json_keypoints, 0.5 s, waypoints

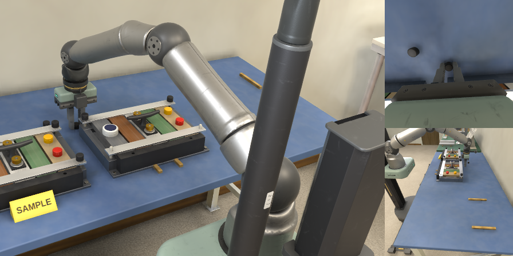R 702 136 795, 0 0 -100, 0 -100 0, 19. Base. Camera -492 622 1592, 68 -52 -52, -55 -83 11
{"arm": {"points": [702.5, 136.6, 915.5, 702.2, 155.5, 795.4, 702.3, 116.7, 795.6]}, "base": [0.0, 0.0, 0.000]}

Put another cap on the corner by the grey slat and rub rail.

{"arm": {"points": [682.2, 136.4, 998.1, 682.0, 149.7, 878.0, 682.1, 122.3, 878.1]}, "base": [0.0, -0.2, 0.000]}
